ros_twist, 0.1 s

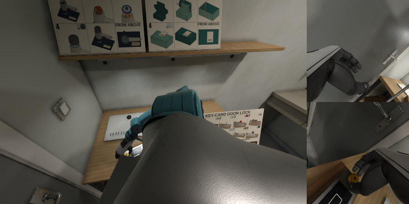R 267 -294 912, 0 -1 -100, 63 77 0, 28, tips 15 24 125, 24 68 125, 6 67 124. L 117 267 950, 34 -92 -18, -94 -35 -1, 38, tips 15 -20 124, 21 -74 125, 4 -74 125. Base. Head -76 40. Camera 43 -82 1556, 19 -74 -65, -97 -25 0

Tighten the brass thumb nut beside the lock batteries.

right_twist: {linear: {x: 0.000, y: 0.000, z: 0.000}, angular: {x: 0.01, y: 0.04, z: 1.76}}
right_gripper: {position: 0.029}
right_thumb: {thumb_x: 0.000, thumb_y: 0.000, thumb_z: 0.000}
right_index: {index_x: 0.000, index_y: 0.000, index_z: 0.000}
right_middle: {middle_x: 0.000, middle_y: 0.000, middle_z: 0.000}
left_twist: {linear: {x: 0.000, y: 0.000, z: 0.000}, angular: {x: 0.00, y: 0.00, z: 0.00}}
left_gripper: {position: 0.039}
left_thumb: {thumb_x: 0.000, thumb_y: 0.000, thumb_z: 0.000}
left_index: {index_x: 0.000, index_y: 0.000, index_z: 0.000}
left_middle: {middle_x: 0.000, middle_y: 0.000, middle_z: 0.000}
cmd_vel: {linear: {x: 0.000, y: 0.000}, angular: {z: 0.00}}
head: {pan: 0.00, tilt: 0.00}
